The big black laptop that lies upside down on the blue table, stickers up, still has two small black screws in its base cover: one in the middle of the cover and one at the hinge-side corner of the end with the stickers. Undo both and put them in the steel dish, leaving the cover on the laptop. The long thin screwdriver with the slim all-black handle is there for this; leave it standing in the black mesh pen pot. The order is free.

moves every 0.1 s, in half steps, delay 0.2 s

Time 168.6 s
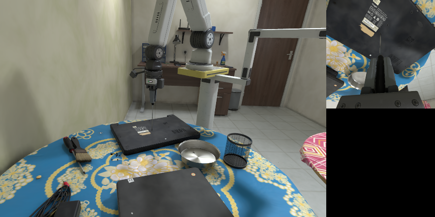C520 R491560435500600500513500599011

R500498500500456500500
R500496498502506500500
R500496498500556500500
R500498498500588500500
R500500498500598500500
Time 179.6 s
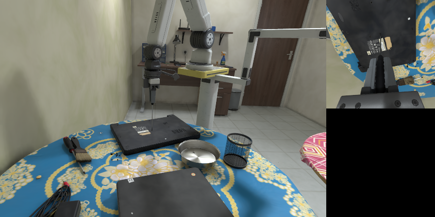C520 R490560434500600500541499409011

R500506500500398500500
R500506500500398500500
R502506500500398500500
R502506500500396502500
R502506502500396502500
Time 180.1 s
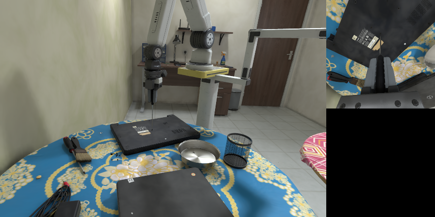C520 R490560434501600500597499474011

R502506502498398500500
R502506502500398500500
R502506502500398500500
R502506502500396500500
R502506502498398500500
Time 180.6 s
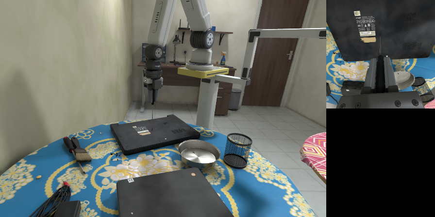C520 R491560434500600500575500566011

R502506502500398500500
R500506502500398500500
R500506502500396500500
R500504502500418500500
R500498500500456500500
